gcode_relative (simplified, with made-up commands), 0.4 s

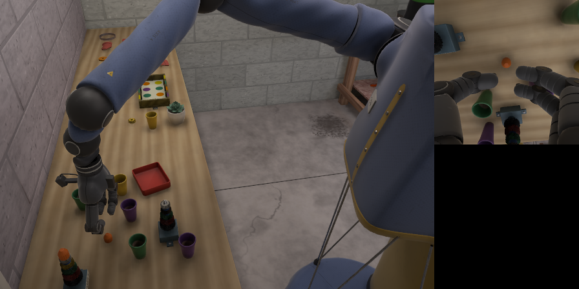R 818 216 832, 1 0 -100, 15 -99 0, 24, tips 0 -24 159, 15 22 160, -15 23 160. Camera 431 787 1556, 12 -79 -60, -99 -15 1

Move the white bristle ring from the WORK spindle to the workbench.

G91 G1 X-25.1 Y-8.0 Z44.9 A0.1 B0.1 C-41.7 S25.5
